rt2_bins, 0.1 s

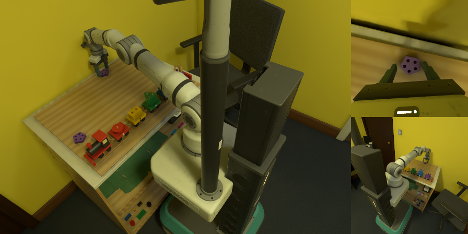R 830 -106 794, 8 3 -100, 30 -95 0, 70. Base. Camera -268 459 1620, 47 -48 -74, -77 -63 -9

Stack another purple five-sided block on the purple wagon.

0 128 128 126 128 128 128 93 128 128 128
